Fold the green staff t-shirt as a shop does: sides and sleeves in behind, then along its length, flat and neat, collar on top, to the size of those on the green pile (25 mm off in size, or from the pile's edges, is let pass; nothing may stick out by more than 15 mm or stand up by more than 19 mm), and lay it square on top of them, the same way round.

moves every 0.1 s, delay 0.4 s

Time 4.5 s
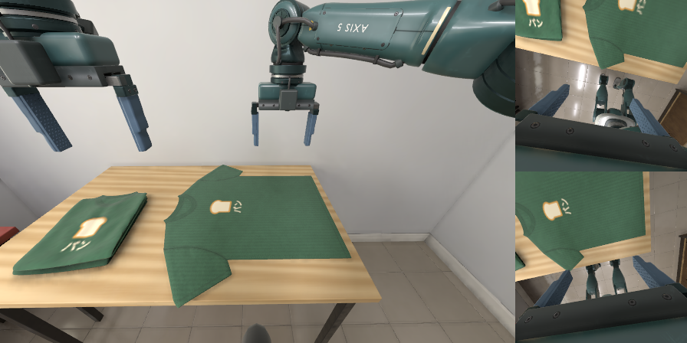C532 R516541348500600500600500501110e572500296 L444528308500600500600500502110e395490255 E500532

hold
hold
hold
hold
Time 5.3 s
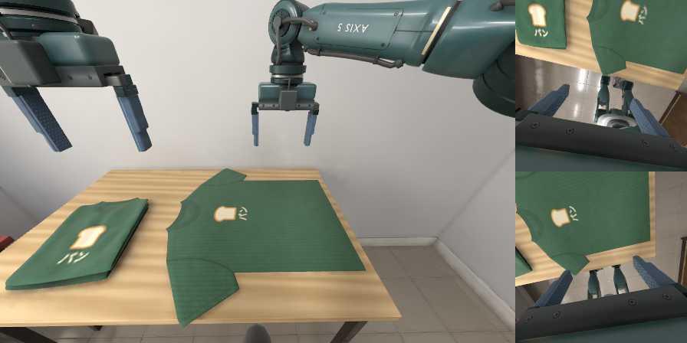C532 R516541348500600500600500501110e570500298 L444528308500600500600500502110e393490257 E500532

E528541
E544563
E547567
E534548
hold
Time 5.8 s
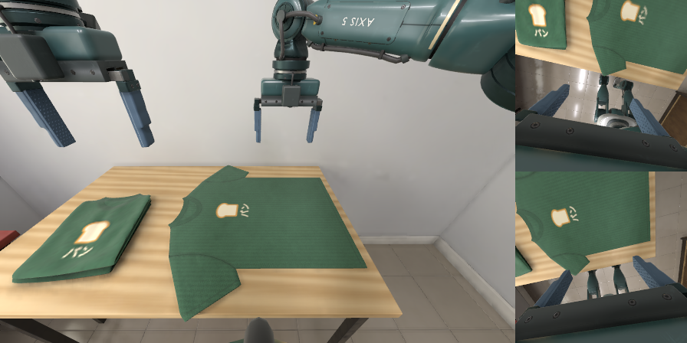C534 R519541348500600500600500498110e572499297 L446527310500600500600500500110e394490260 E501534

hold
hold
hold
hold
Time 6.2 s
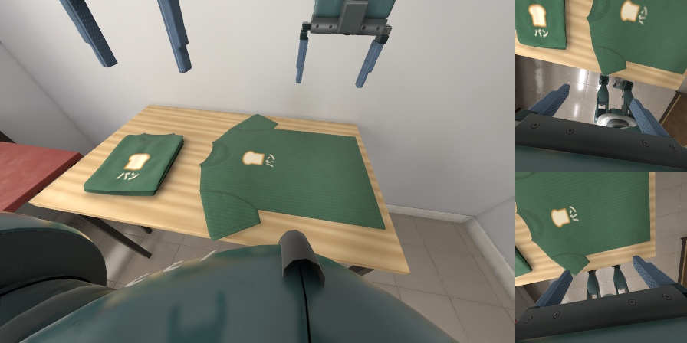C548 R538536346500600501598500481110e582494286 L460523320500600500599500483110e401485280 E511548

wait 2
L499500501
L496501502
L492502505501499499500
L488502508503499499500e492502493
L484503510503499499500e491502490
L479504511503498498500e488505490
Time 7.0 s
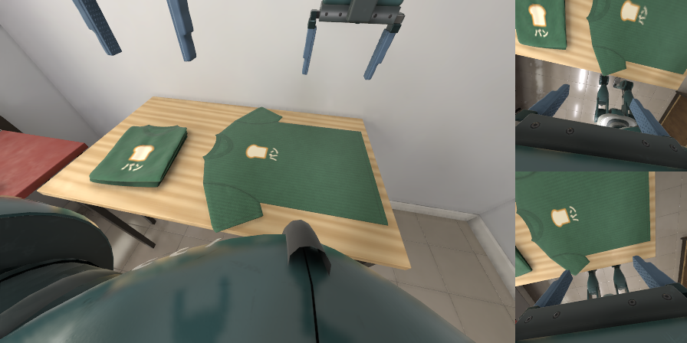C550 R541535345500600501598500479110e583494285 L462522322500600500598500480110e402484283 E512550

L475506513504498498500e485509489
L471508515505499498500e483510488
L467510516505499498500e482512487
L464513515505499498500e481515486
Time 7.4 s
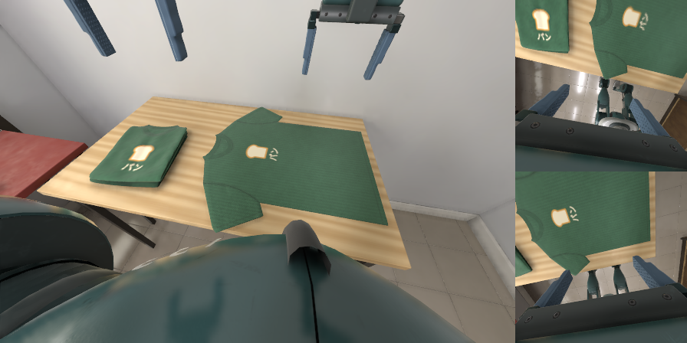C549 R541535345500600501598500479110e583494285 L458523325502600503598499482110e399486280 E512550

L461517515505500498500e480518485
L461520515505501497500e480521486
L461524513504501497500e480524487
L461528512504502498500e480527488
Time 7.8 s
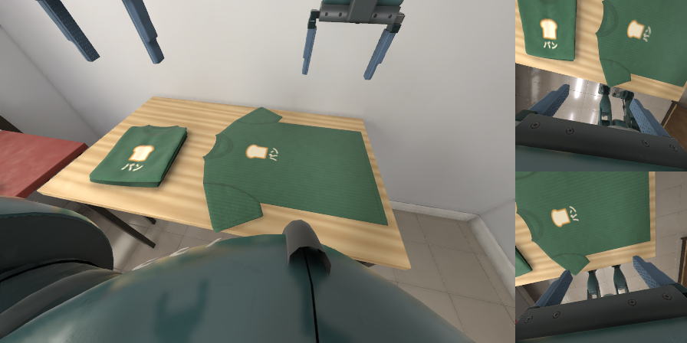C549 R541535345500600501598500479110e583494285 L445527331505599510599496484110e391490275 E512550

L463532511504504498500e481530489
L466536509502506497500e483533491
L470538508501507497500e485536494
L475541508501508497500e488537498
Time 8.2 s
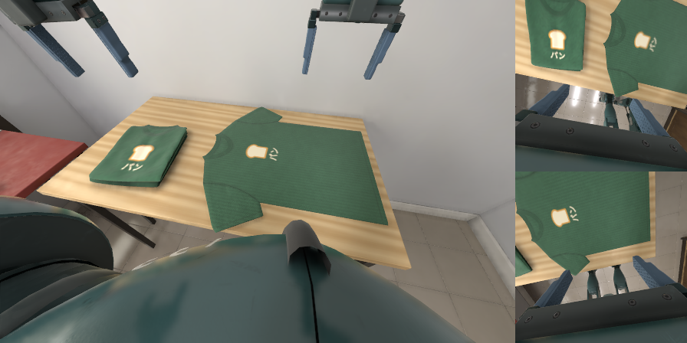C549 R541535345500600500598500479110e583494285 L431534337510598516598493482110e382500269 E512550

L481543508501509496500e491537501
L488545507500511496500e494538505
L496547508499514497500e497537509
L504547509499516498500
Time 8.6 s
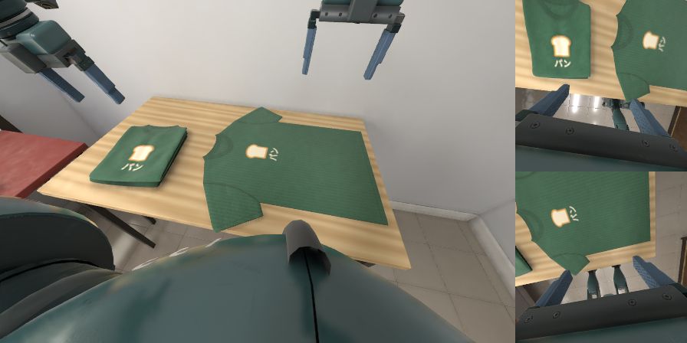C550 R541535345500600500598500479110e583494285 L414551342517597519596489473110e374515265 E512550

Re500500501 L512546509499517498500e504534518
L518543510499519499500e507530522
L524539512500521500500e511527526
L529537511501522501500e513522527
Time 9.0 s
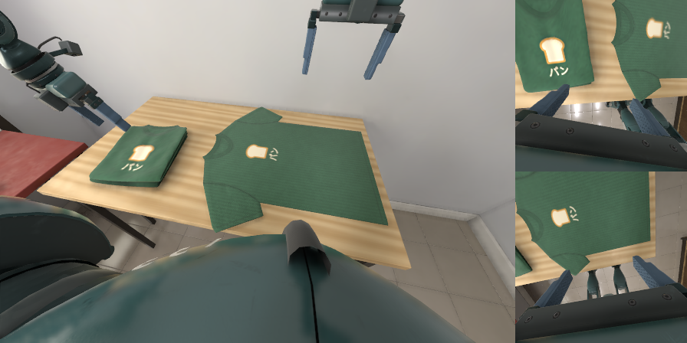C549 R541535345500600501598500479110e583494285 L410571346526595516588483456110e372532267 E512550

L531532511501523502500e515519527
L532528511502523503500e517514529
L531524511502523505500e518509528
L530519511503523506500e519505528
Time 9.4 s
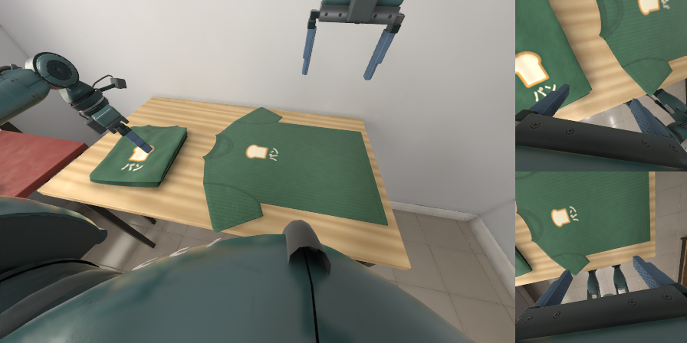C549 R541535345500600501598500479110e583494285 L418590351531595506571481432110e375546276 E512550

L528515510503522506500e519502526
L525512510503521506500e518500523
L522509510503520506500e518497522
L518507509503518507500e517495520
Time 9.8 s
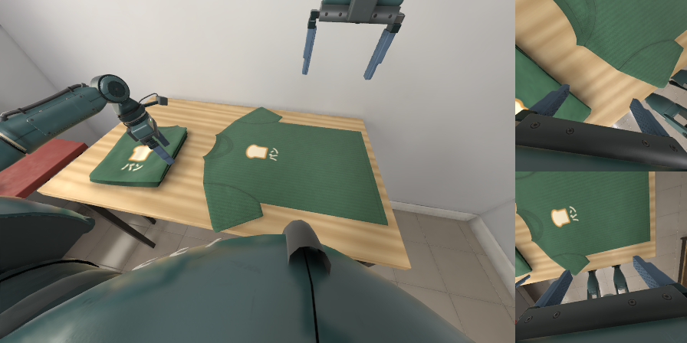C550 R541535345500600501598500479110e583494285 L432602356527596498543486411110e382553289 E512550

L515504509503516507500e515493517
L513503508503515507500e514495514
L510501507503513506500e512494512
L507500506502510505500e510493510
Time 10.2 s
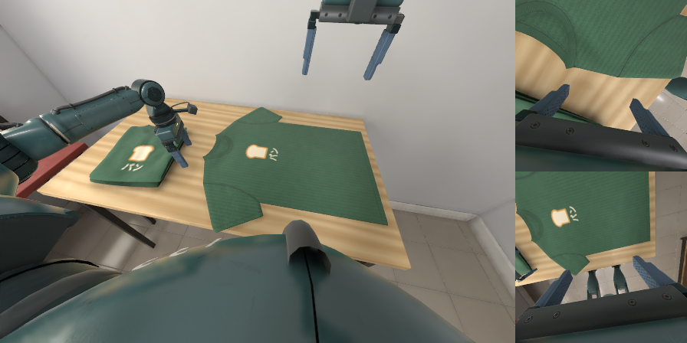C550 R541536345500600501598500479110e583494285 L442607360518598496515493401110e390553300 E512550

L505500506502507504500e508494508
L504500504502505503500
L502499502501504502500
hold
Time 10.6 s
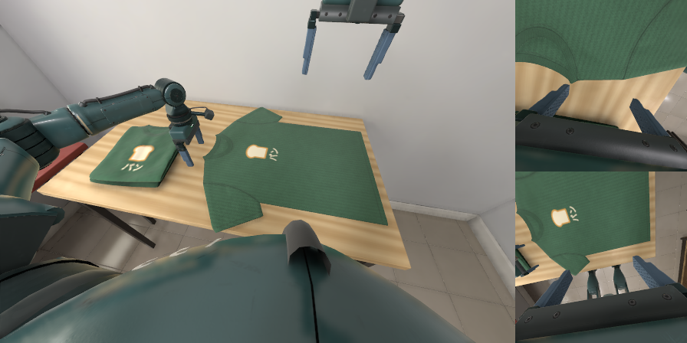C550 R541535345500600501598500479110e583494285 L449609364505600498489499401110e397550307 E512550

hold
R503504499500502500500
R507509499500505500497
R511512499500507500500 L501500500
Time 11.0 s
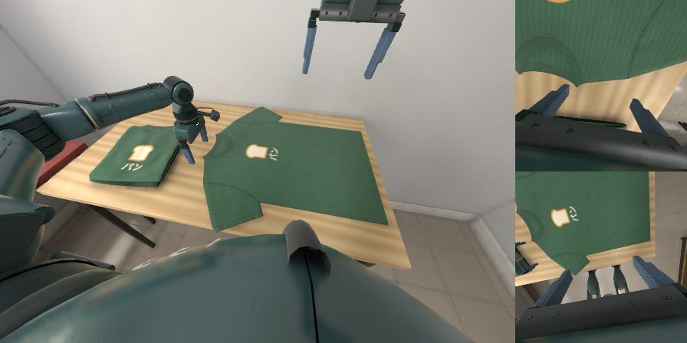C550 R541535345500600500598500479110e583494285 L451608365500600500480500402110e399548309 E512550

R512513498500508500500
R513515498500509500500
R515516498500510500495
R516518498500512500500
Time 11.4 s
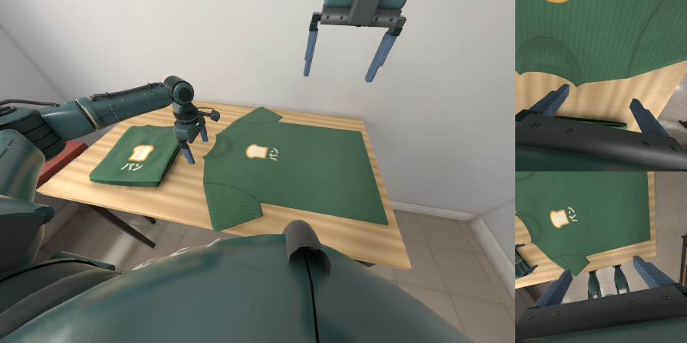C549 R542537345500600501597500476110e585494284 L451608366500600500479500402110e399548309 E512550

R518520497500513500496e514502494
R519521497500513500500
R520522497500514500497
R521525497500515500500
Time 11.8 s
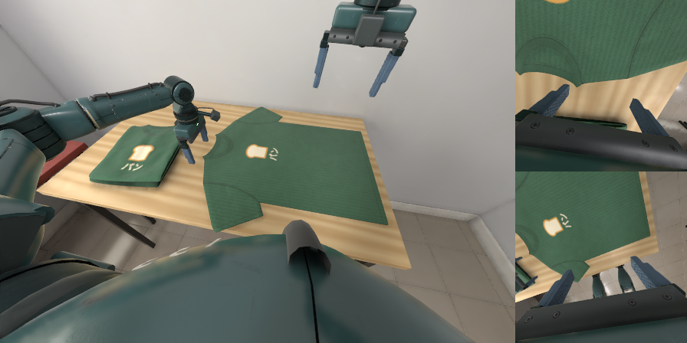C550 R548543344500600501593500462102e591496283 L451608366500600500480500402110e399548310 E512550

R522526497500515500496
R524526497500516500500
R524526496500516500496
R524527496500517500500
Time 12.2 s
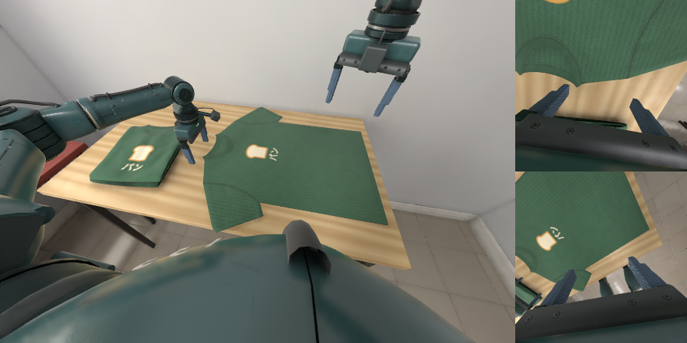C549 R557553343500600501583500444095e597498280 L451609366500600500480500402110e400548310 E512550

R524528497499517500496e512508494
R524528497499517500500e511507494
R524527496500517500496e512510494
R524527496500517500500e516517493
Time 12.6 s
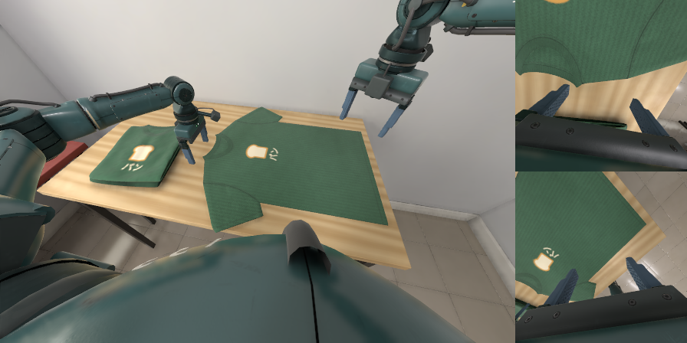C550 R567565342500600501567501425087e605503277 L451609366500600500480500402110e399548310 E512550

R524527497500516500497e515519495 L500500500
R523526497500516500500e513518495
R522525497500516500496e513519494
R522524497500515500500e512518494
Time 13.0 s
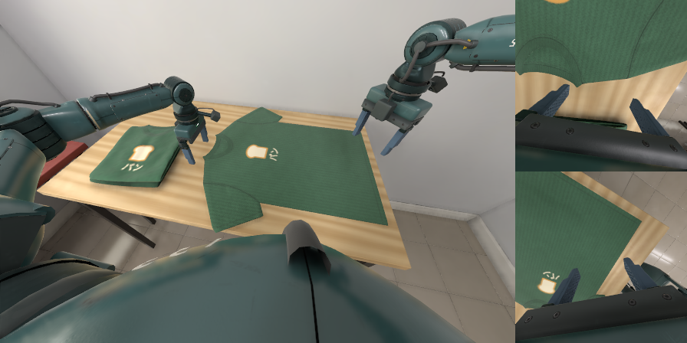C550 R578577340500600500545500411079e610507275 L451609366500600500480500402110e400548310 E512550

R521523497500514499500
R519522498500513499500
R518521498500513500495
R517519498500512500500e507514495
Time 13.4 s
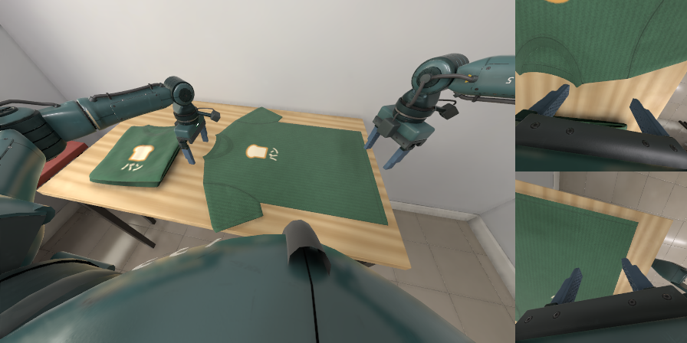C550 R588589339500600500521500402072e617515272 L451609366500600500480500402110e400548310 E512550

R515517498501510500500e506512496
R513515498500509500500
R511513498500508500497
R510511499500507500500
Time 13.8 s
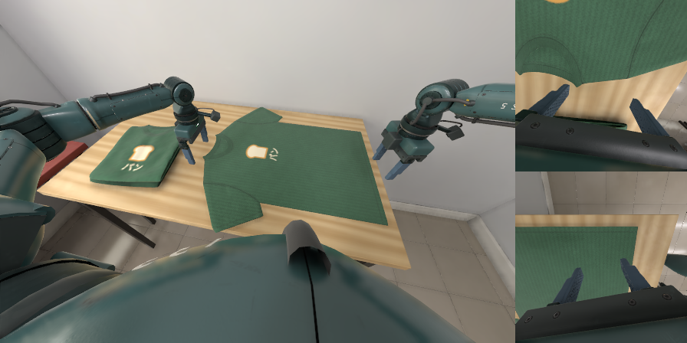C550 R597599338500600499500499400067e620521271 L451609366500600500480500402110e400548309 E512550

R509509499500506500500
R505505499e502506499
Re502504498
R499500500
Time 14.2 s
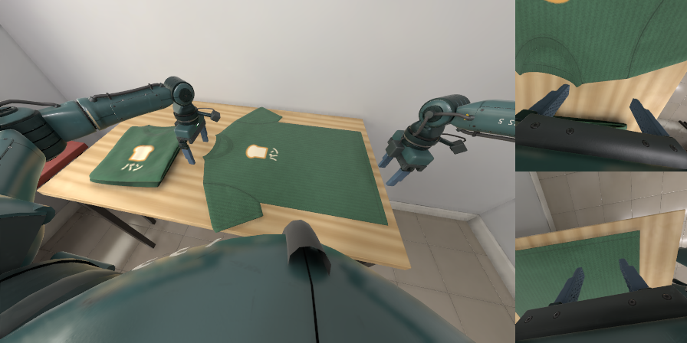C550 R603606337500600500485500401064e622525269 L451609366500600500480500402110e400548310 E512550

hold
hold
hold
R500502500 L501503500500500500497
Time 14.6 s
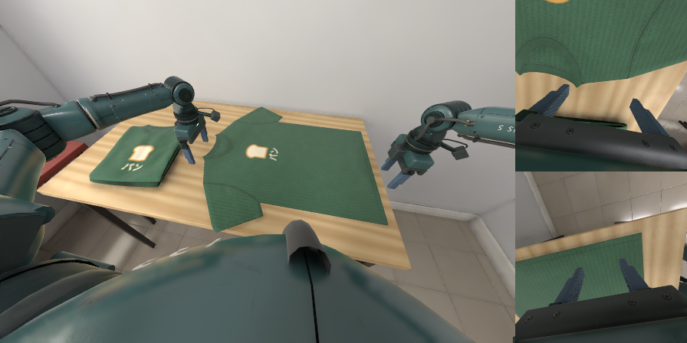C550 R606609337500600500480500402064e623527269 L451609366500600500480500402110e399548310 E512550

R500505500 L501506500500500500492
R500508500 L502508500
R500510500 L503509499500500500493
R501512500 L503511499
R501513500 L503513500500500500492
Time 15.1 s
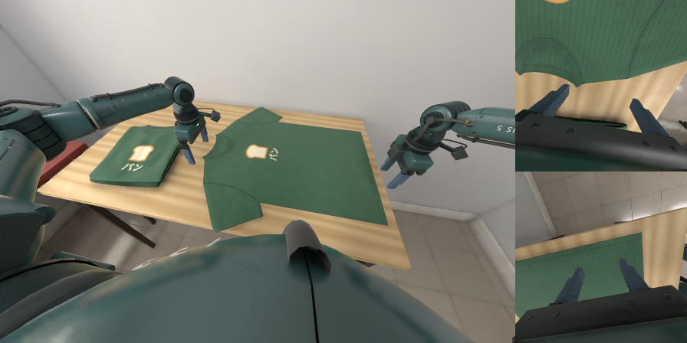C549 R605609337500600500480500402064e623527269 L451609366500600500480500402109e400548310 E512550

R500513500 L503514500
R500514500 L504515499500500500492
R500515500 L504515499
R501515500 L504515500500500500493
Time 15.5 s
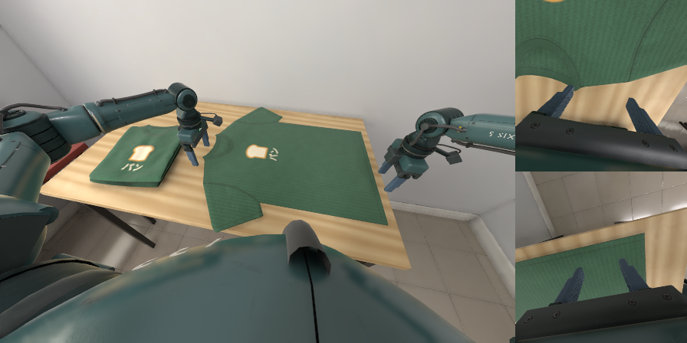C549 R605613336500600500480500402064e622529270 L453613365500600500480500402095e400550310 E512550

R501514500 L504514500
R500513499 L504513499500500500495
R500511500 L503511499
R500510500 L503510500501500500497
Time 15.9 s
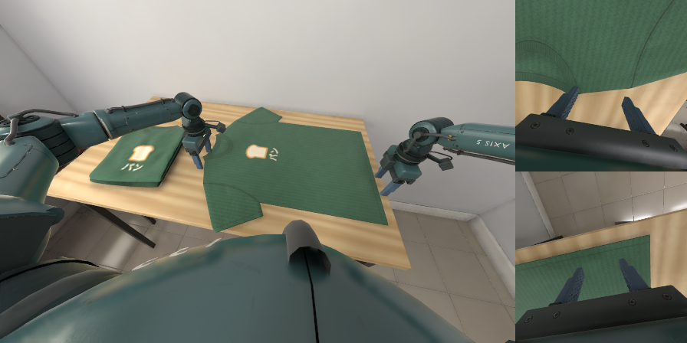C550 R606619337500600500480500402064e622532271 L454619365500600500480500402079e402553311 E512550

R500508500 L502508500
R500506500 L501506499
R500503500 L501504500
hold
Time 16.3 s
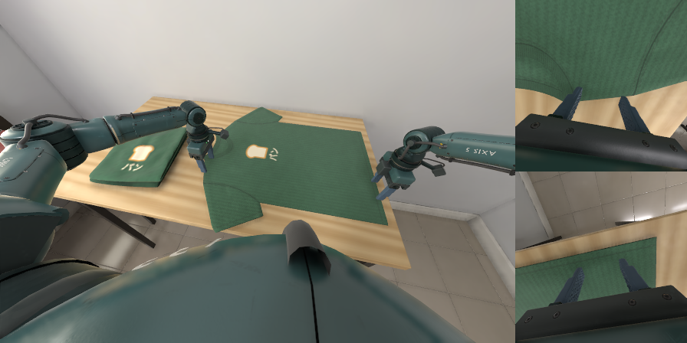C549 R606626336500600500480500402064e621535272 L456626365500600499480500402067e404555311 E512550

L500500500
hold
hold
R500501500 L500501500
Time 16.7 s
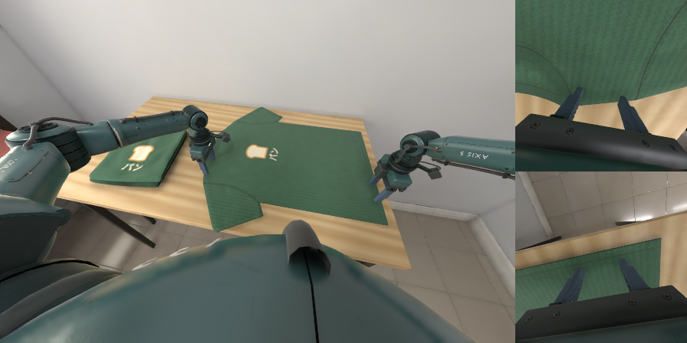C550 R606628336500600500480500402064e621537273 L457629365500600500480500402064e405557311 E512550

R500502500 L500502500
R500504499 L500503500
R501505499 L500504500
R501505499 L501505500
R500504499 L501505500
R500504499 L500505500
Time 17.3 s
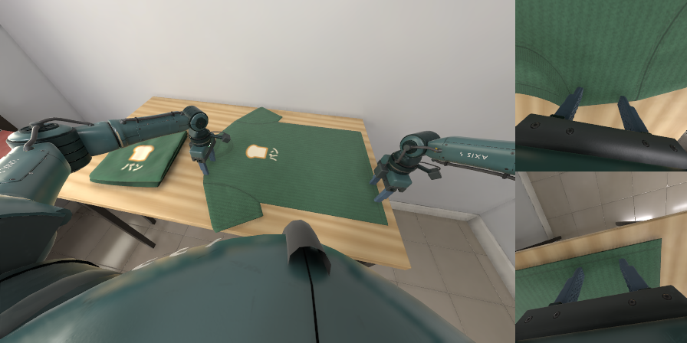C550 R606629336500600500480500402064e621537273 L457629365500600500480500402064e405557311 E512550

R500505499 L500505500
R500504500 L501504499
R500503500 L501503499
hold
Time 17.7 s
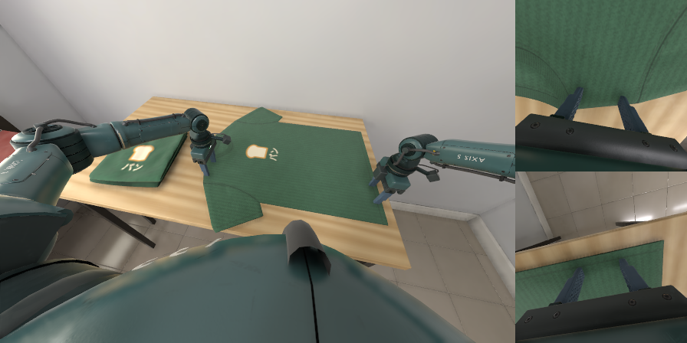C550 R606631336500600500480500402064e620538273 L457631365500600500480501402064e405558311 E512550

hold
R500501500 L500502500
R500502500 L500503500
R500503500
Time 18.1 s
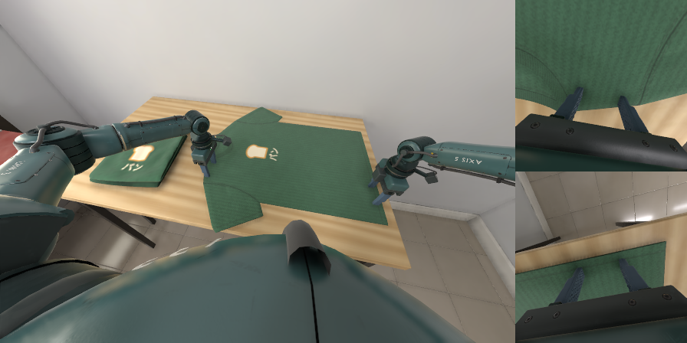C549 R606632336500600500480500402064e620539273 L457632365500600501480501402064e405558311 E512550

R500503500 L500504500
R500504500 L500505500
L500506500
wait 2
R500503500500500500495 L500505500499500501495
R500503500500500500490 L500504500499500501490
L500504500499500500490
L500504499499500500490
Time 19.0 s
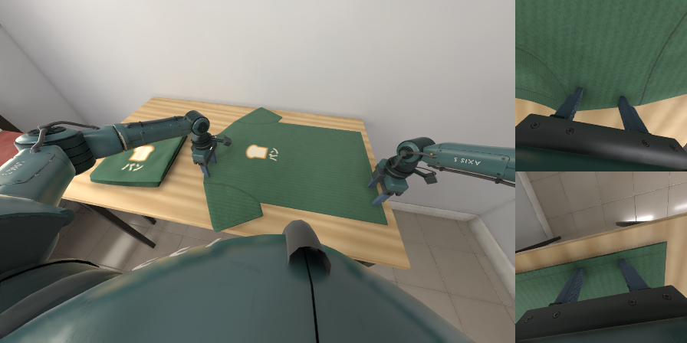C549 R606633336500600500480500402064e620539274 L457633365501600501480501402064e406559312 E512550

hold
hold
hold
R501503499499500500497 L499504499499500500497
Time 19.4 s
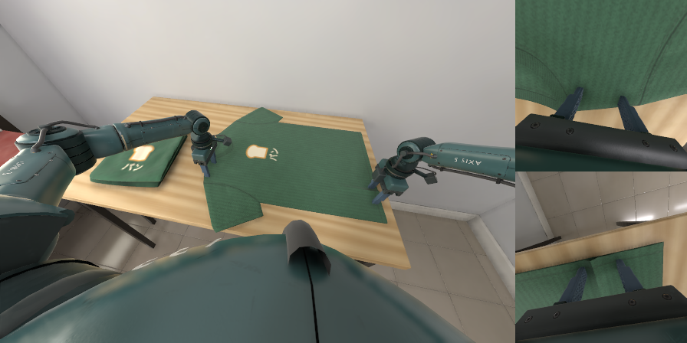C549 R606633336500600501480501402054e620539274 L457633365500600501480501402064e406559312 E512550

hold
hold
hold
R500503499500500500496 L499504499499500501496
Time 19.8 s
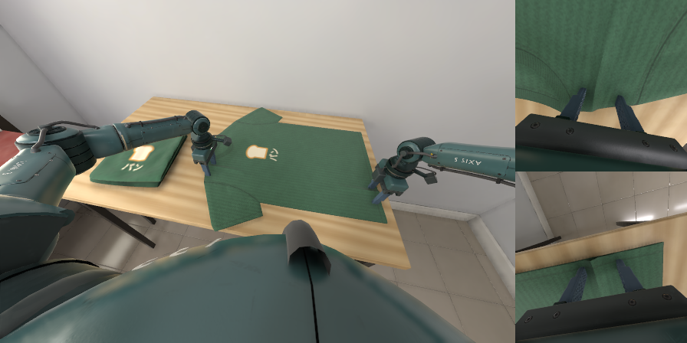C549 R606633336500600500480500402054e620539273 L458633365501600501480501402051e406559312 E512550

hold
hold
R501503500499500500496 L499504499499500500496
hold
R500503499
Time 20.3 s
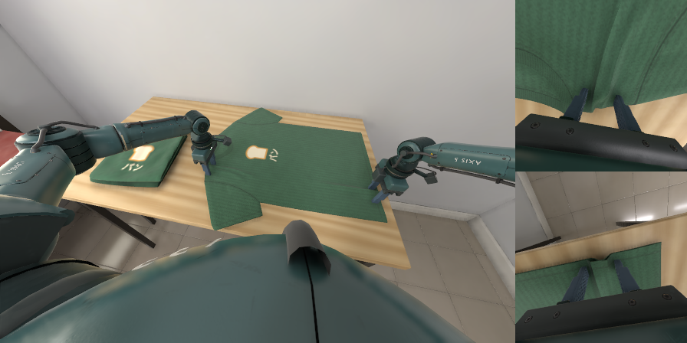C549 R606633336500600501480500402048e620539273 L458633365501600501480501402048e406559312 E512550

R500503499500501500496 L499504499499500501496
hold
hold
R501503499499500500495 L499504499499500500495
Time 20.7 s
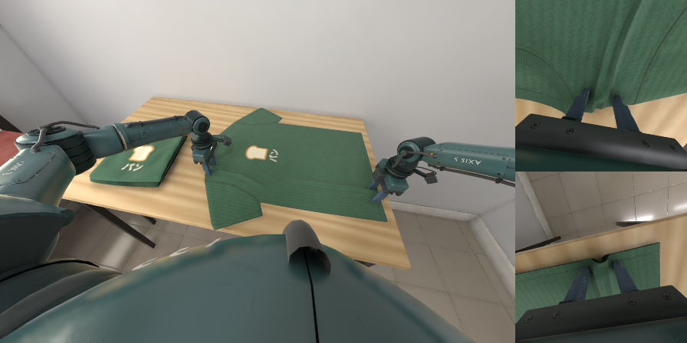C549 R606633336500600500480500402044e620539274 L458633365501600501480501402044e406559312 E512550

hold
hold
hold
R500503500500500500496 L499504499499500501496
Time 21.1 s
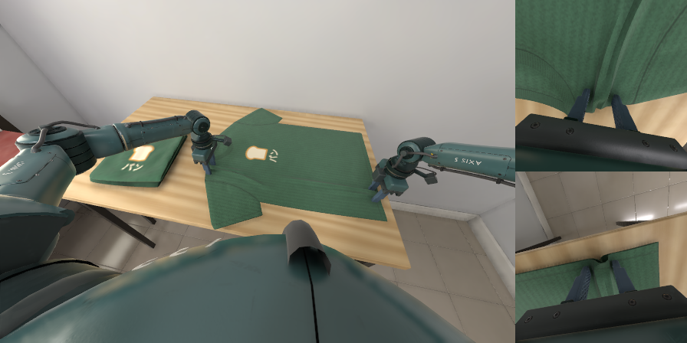C549 R606633336500600501479500402040e620539273 L458633365500600501480501402040e406559312 E512550

hold
hold
R500503499499500500496 L499504499500500500496
hold
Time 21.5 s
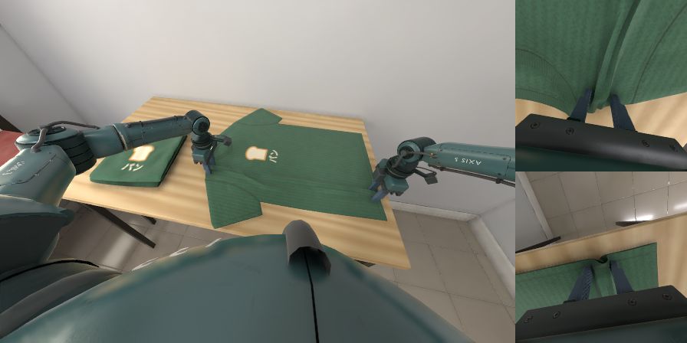C549 R606633336500600500479500402031e620539273 L458633365501600500480501402032e406559312 E512550

hold
R501503499500500500496 L499504499499500501495
hold
hold
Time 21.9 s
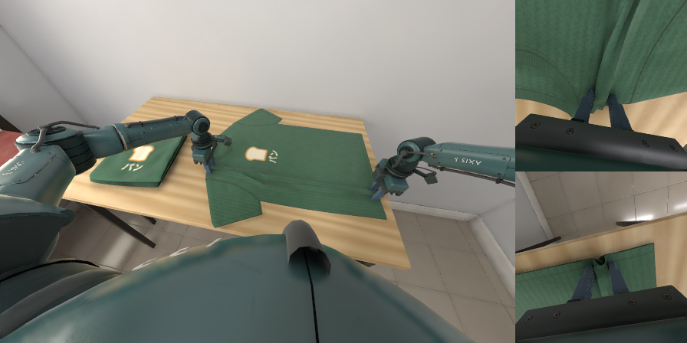C549 R606633336500600500479500402027e620539273 L458633365501600501480501402028e406559312 E512550

R500503500499500499496 L499504499499500500496
hold
hold
hold
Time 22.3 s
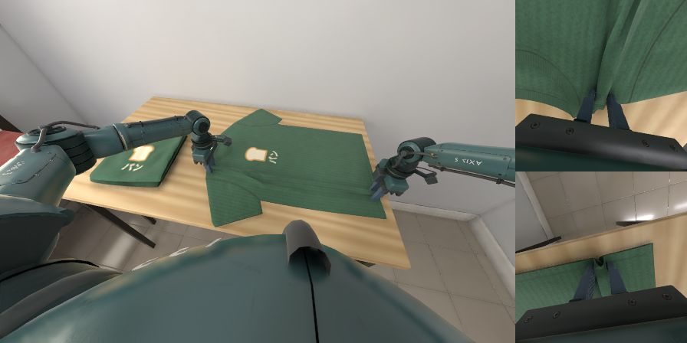C549 R606633336500600501479501402024e620539273 L458633365500600501480501402023e406559312 E512550

R500503499500500500495 L499504500499500501496
hold
hold
hold
R501503500499500500496 L499504499500500500495
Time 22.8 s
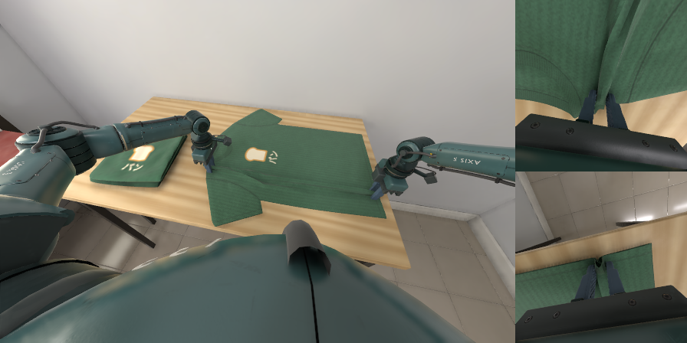C549 R606633336500600500479500402020e620539274 L458633365501600501480501402020e406559312 E512550

hold
hold
hold
R501503499500500500494 L498504499499500501494
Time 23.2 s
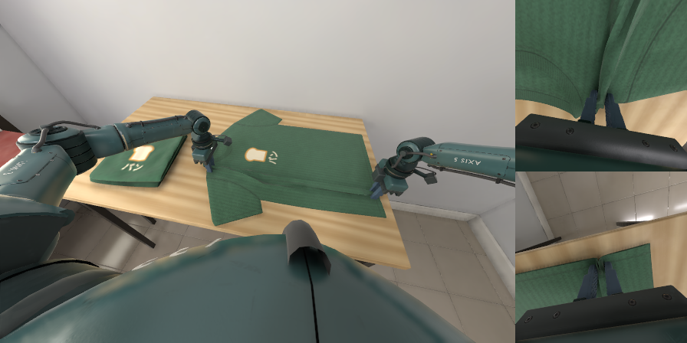C549 R606633336500600500479500402012e620539274 L458633365500600500480500402012e406559312 E512550

R501503499500500500494 L498504499499500501494
hold
L499504500
Le501499501
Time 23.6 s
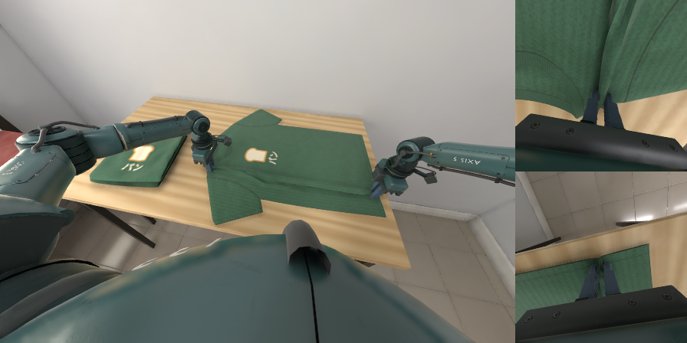C549 R606633336500600500479500402011e620539274 L458633365501600501480501402012e406559312 E512550

R500503500500500500490 L499504500500500500490
hold
hold
hold
hold
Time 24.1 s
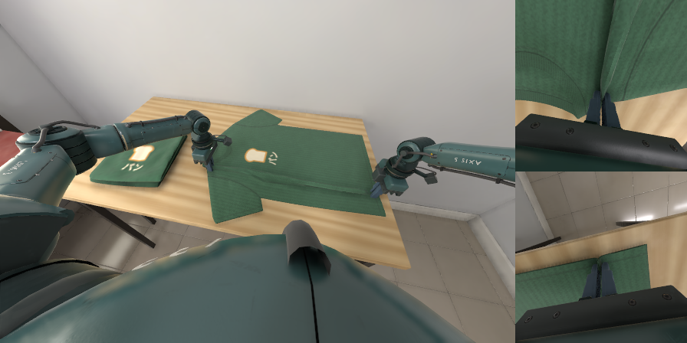C549 R606633336500600500479500402005e620539274 L458633365500600500480500402005e406558312 E512550

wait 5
R501498499 L499500499
R501494499 L499495499
R501489500 L499489500
R500485500 L500485501
R500482500 L500483501
R500481500 L500482500
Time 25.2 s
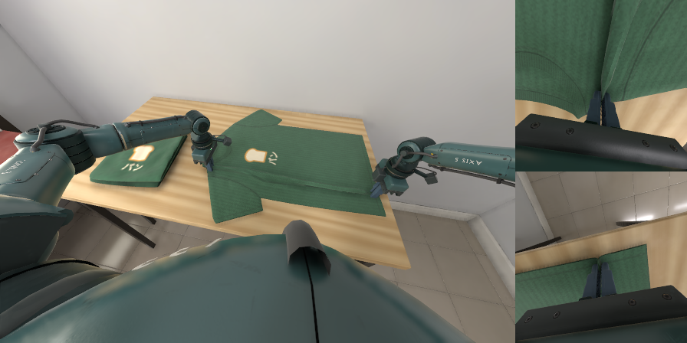C549 R606632336500600500479500402004e621539273 L457632365501600500479501402004e406558312 E512550

R500479500 L499479499499499500500
R501478500499500500500 L500477500
R501476500 L500477500
R500475500 L500475500e497486501
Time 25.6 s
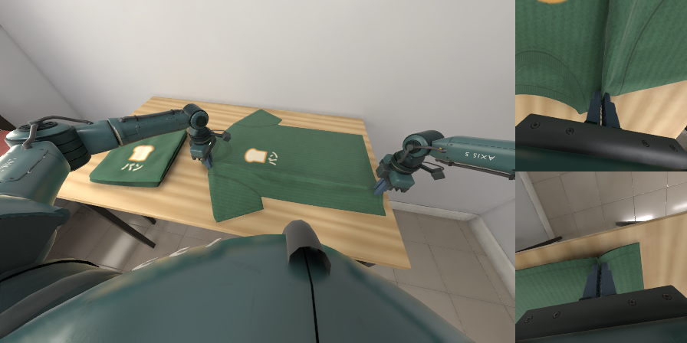C549 R606627335500600500479500402004e622536271 L457627365500600500480501402004e404556311 E512550

R500474499 L500473500
R501473499 L500473499
R500472498 L500473498
R499472497 L500472497
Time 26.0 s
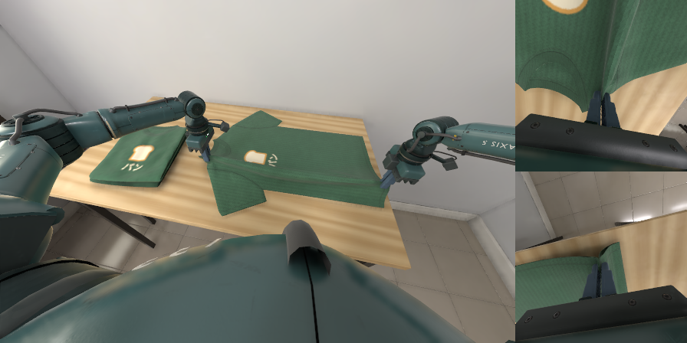C550 R606616335500600500480500402004e623532269 L457617364500600500480500402004e403552311 E512550

R499472495 L499472496
R499472493 L499472495
R499473492e503487489 L499473493
R499474491e502486490 L498473492500500499500
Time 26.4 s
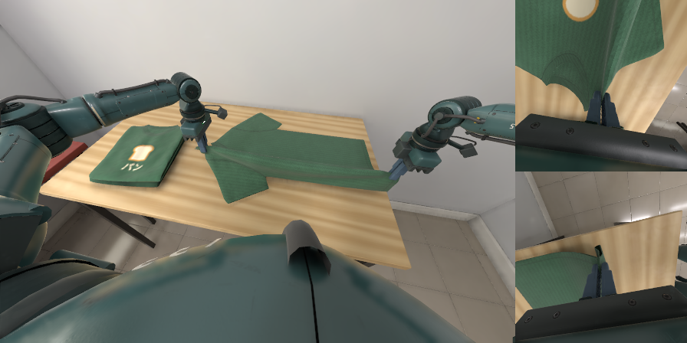C550 R606606335500600500480500402004e624527266 L457606364500600500480500402004e402547311 E512550

R498475490e503490489 L499474491
R498476490 L498476491
R499477490 L499477492
R498479490 L499479492
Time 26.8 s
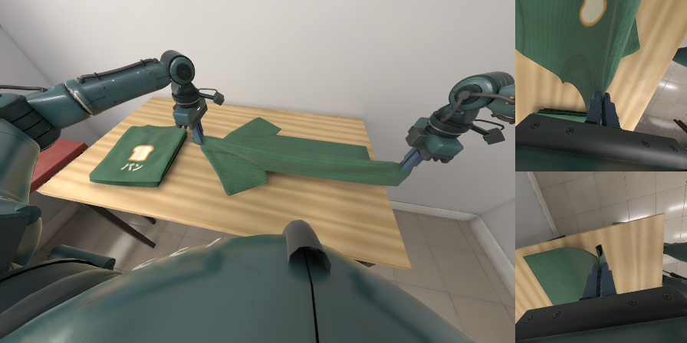C550 R606592332500600500479500402004e626522261 L456592362500600500480500402004e400542310 E512550

R498480490 L498480491
R498482490 L498482491
R498484491 L499484493
R499486492 L499486494499500500500
